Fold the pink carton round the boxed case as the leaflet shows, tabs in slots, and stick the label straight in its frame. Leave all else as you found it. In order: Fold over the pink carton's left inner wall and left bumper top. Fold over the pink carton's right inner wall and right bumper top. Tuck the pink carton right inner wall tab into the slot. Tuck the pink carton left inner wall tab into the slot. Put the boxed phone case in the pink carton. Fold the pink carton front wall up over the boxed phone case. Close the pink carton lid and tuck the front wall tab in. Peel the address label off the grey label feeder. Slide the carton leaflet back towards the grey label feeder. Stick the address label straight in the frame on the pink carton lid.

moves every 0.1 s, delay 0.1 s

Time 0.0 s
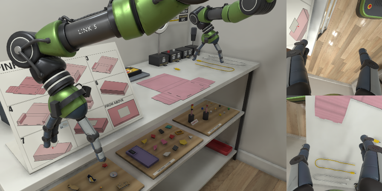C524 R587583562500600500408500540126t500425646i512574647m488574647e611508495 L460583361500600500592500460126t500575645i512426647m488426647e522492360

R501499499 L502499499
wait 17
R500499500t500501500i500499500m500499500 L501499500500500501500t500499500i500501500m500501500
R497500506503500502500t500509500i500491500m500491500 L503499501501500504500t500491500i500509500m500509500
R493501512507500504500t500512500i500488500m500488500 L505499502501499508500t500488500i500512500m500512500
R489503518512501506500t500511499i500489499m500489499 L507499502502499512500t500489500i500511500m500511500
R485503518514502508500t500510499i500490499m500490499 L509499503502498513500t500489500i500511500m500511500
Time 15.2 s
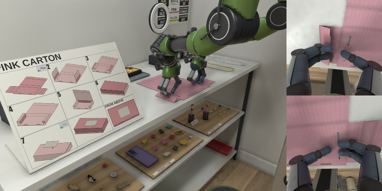C524 R565608529497600498569504572014t500485625i512516627m488516626e634520485 L529606490500600500570500572021t500523629i512486628m488483629e558520408

L500504500i500492502m500494502
Li500494501m500495502
Lm500495502
Lm500495502
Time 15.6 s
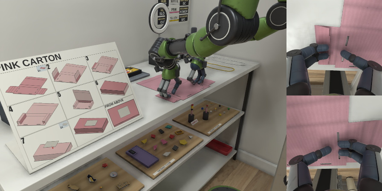C524 R565608529497600498569504572014t500485625i512516627m488516626e634520485 L529607490502600502569497572027t500523629i512478630m488480630e558520408

Li500498501
L499501500m500495502
L498495499499500501500
L496489497498500502500
L492486492498500502500i500501500
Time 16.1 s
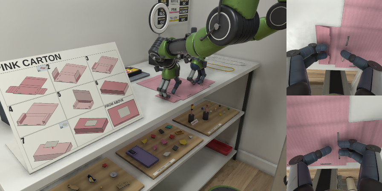C524 R565608529497600498569504572014t500485625i512516627m488516626e634520485 L529605490501600501569498572030t500523629i512476631m488476631e558520408

L486488487
L484497484501500499500m500501500
L484507485503500496500i500501500m500503499
L490514490504500495500
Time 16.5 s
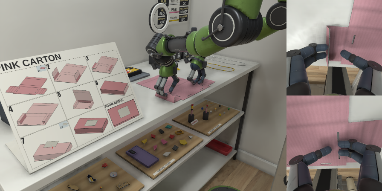C524 R565608529497600498569504572014t500485625i512516627m488516626e634520485 L525603485502600502569497572030t500523629i512477631m488476632e559520406

L496517498505500495500
L502514503
L505510506503500498500
L505505507
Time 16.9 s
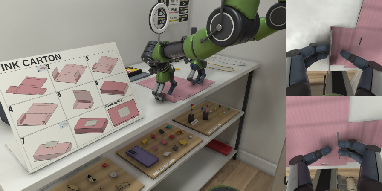C524 R565608529497600498569504572014t500485625i512516627m488516627e634520485 L524608485506600506569492572028t500523629i512478631m488477631e558520407

L505503506
L504503505m500501500
hold
Li500503500m500503500
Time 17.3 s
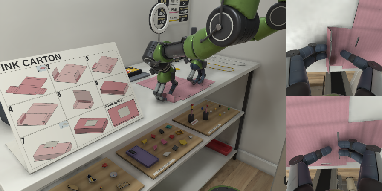C524 R565608528497600498569503572014t500486625i512516627m488516627e633520485 L525608486506600507569491572030t500523629i512476631m488476630e558520407

Li500501500m500501500
Lt500498499i500502499m500502499
Lt500496498i500503499m500503499
hold
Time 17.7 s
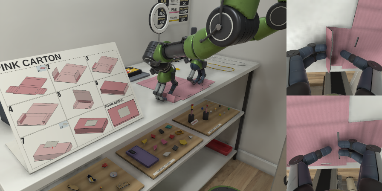C524 R565608528497600498569503572014t500486625i512516627m488516627e633520485 L525608486506600507569491572029t500521628i512475630m488475630e558520407

L502503502499500500500
L502502502498500501500
L503500503495500504500t500504502i500503501m500503501
L503499503495500504500
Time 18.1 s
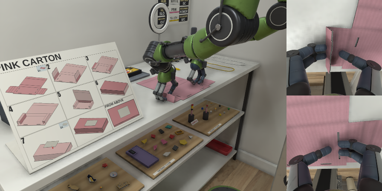C524 R565608528497600498569503572014t500486625i512516627m488516627e634520485 L525608486504600505569493572027t500520628i512475630m488475630e558520407

Li500504501m500504501
Lt500503502i500505500m500505500
Lt500503502i500506499m500506499
Li500507498m500507498
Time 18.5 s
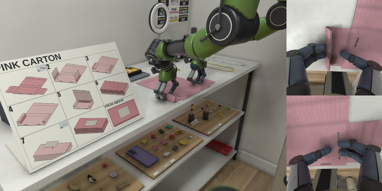C524 R565608528497600498569503572014t500486625i512516627m488516627e634520485 L526607486502600502569497572030t500522629i512475632m488475632e558520407

R500500501500500500500 L500500501
Lt500503501i500507497m500507497
R500501501 Lt500503501i500507497m500507497
Li500507497m500507497
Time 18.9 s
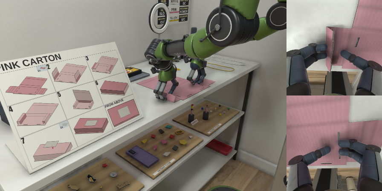C524 R565608529497600498569503572017t500483627i512517629m488517629e634520485 L525607486502600502569497572030t500524629i512477631m488477631e558520407

hold
hold
R502510498499500500500 L503502502499500501500t500500501
R503515496 L505502503498500503500i500506497
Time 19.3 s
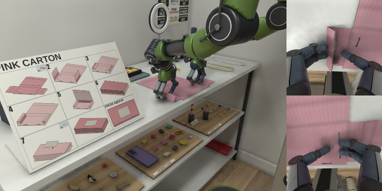C524 R565608529497600498569503572018t500483627i512518629m488518629e634520485 L525607486502600502569497572030t500525630i512478631m488478631e558520407

R503516496 L505501504495500506500
L505499504491500508500t500500501m500506497
Rt500497503 L506498505489500510500t500500501
Ri500500502 L506497505489500511500m500507497
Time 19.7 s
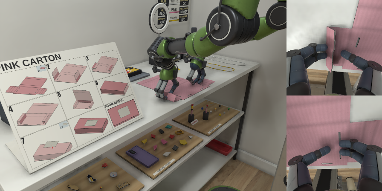C524 R565608529497600498569503572018t500483626i512519628m488519628e633520485 L525607487496600496569506572030t500523629i512477631m488477631e558520408

Rt500498502m500499502 L506497505490500510500
Rt500499502i500499502 L507496506492500508500i500509496m500508496
L508496508494500505500m500509496
L510496509
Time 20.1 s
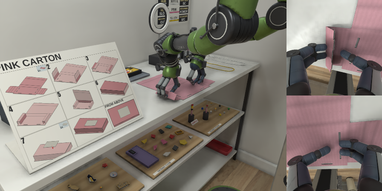C524 R565608529497600499569503572018t500483626i512519627m488519627e633520485 L526605487485598485568521570031t500523630i512475632m488475631e558520410

Rt500500502i500498502m500498502 L512496512500500499500i500511496m500511496
L513497512503500496500t500500499i500513495m500513495
L507495506504500496500i500513494
L497496497504500496500
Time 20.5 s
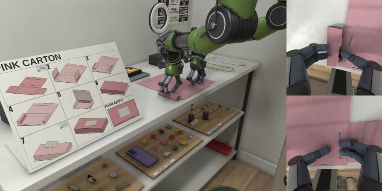C524 R565608529497600498569503572018t500483626i512518627m488518627e633520485 L529604490487598487568519571024t500523630i512483628m488483628e558519411

L490497490506500494500i500504499
L486501487508500492500i500496503m500497502
L486509486510500490500i500492504m500494503
L487514488511500489500m500493503
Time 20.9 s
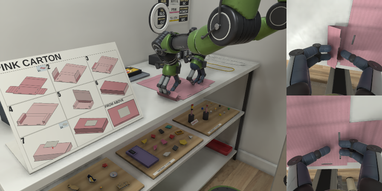C524 R565608529497600498569504572018t500483626i512518627m488518627e634520485 L526604486495600495569508572023t500523629i512483629m488483629e559520407

L495514497510500490500m500495502
L503511505508499493500i500498501
L508507510505500495500
L510504511503500497500m500499500
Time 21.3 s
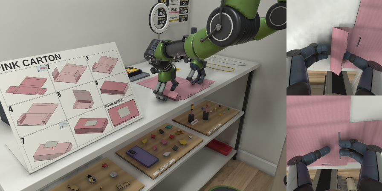C524 R565608529497600498569504572018t500483626i512518627m488518627e633520485 L526608486504600505569494572027t500522629i512479631m488479631e558520407

L510503511
L510504510
L508504508t500501501
hold
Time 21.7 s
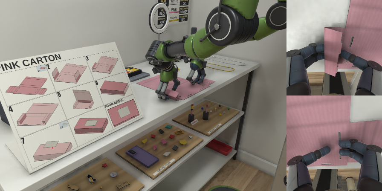C524 R565608529497600498569503572018t500483625i512518627m488518627e633520485 L528608489505600506569492572029t500522629i512476631m488476630e557520408

hold
R503514496498500499500
Rt500499503 Lt500502502i500503500m500503501
Rm500500503 Li500504500m500504500
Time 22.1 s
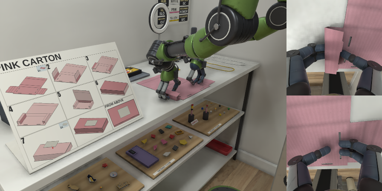C524 R565608529497600498569503572017t500484625i512518627m488518627e633520485 L528608490505600506569492572030t500522629i512475631m488475630e557520408

Ri500500503 Lt500503502
Li500505500m500505500
hold
R504514497t500498503 Lt500504502i500506500m500506500
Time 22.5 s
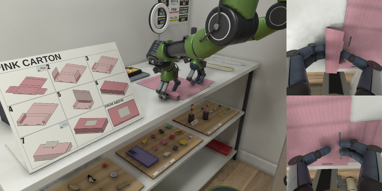C524 R564608529497600498569503572017t500484626i512518627m488518627e633520485 L528608490505600506569492572029t500522629i512476631m488476631e557520408

L504505501499499500500
L505504502498498501500i500506499m500506500
L506503503495499504500
L506502503492499507500t500504502
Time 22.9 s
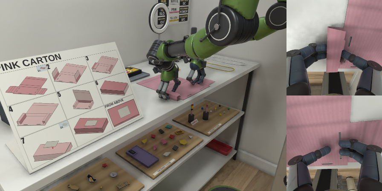C524 R564608529497600498569503572017t500484626i512518627m488518627e633520485 L529607490504600505568494573029t500522629i512477631m488477631e558520408

L506500503488500511500m500506499
L507498504486500513500i500507498m500507498
L507496505485500514500t500505503
L507495505487500512500i500507497m500507497
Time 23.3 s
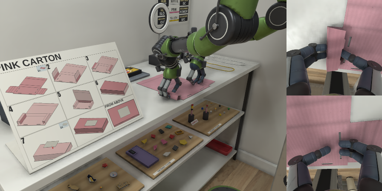C524 R565608529497600498569503572017t500484626i512518627m488518627e633520485 L529607490493600493568509573029t500522629i512476632m488476632e558520409

L508493506491500508500m500508497
L508493507t500504502i500508497
L507495506t500501500i500508496m500508496
L505498504499499501500t500498498m500508496
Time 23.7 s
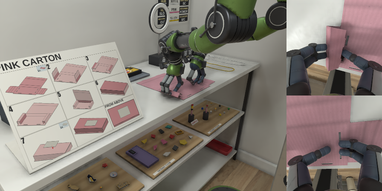C524 R565608529497600498569503572017t500484626i512518627m488518627e633520485 L530604491485598484567522571033t500527632i512477631m488477631e558519412

Lt500497498
Lt500497498
Lt500497498
Lt500497499i500506499m500506499
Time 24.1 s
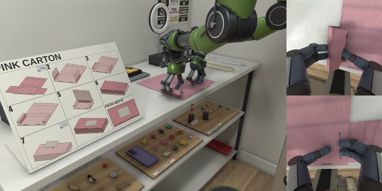C524 R565608529497600498569504572017t500484626i512518627m488518627e633520485 L531603491484597484566523571029t500525630i512479629m488479629e558519412

Lt500497499
L503503501t500500499i500502500m500502500
L505501503501500499500t500506500i500495501m500496501
L507499506502500497500t500507499i500494501m500494501
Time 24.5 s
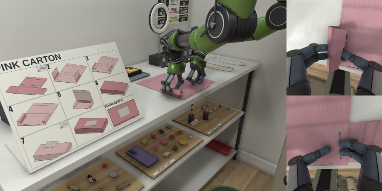C524 R565608529497600498569504572017t500483626i512518627m488518627e633520485 L531603492484597484566522571031t500526629i512477629m488477629e558519412

L509498508504500496500t500506500i500494501m500494501
L510497510505500495500i500496500m500496500
L511496511506500494500i500497500m500498500
L512496512507500494500i500499500
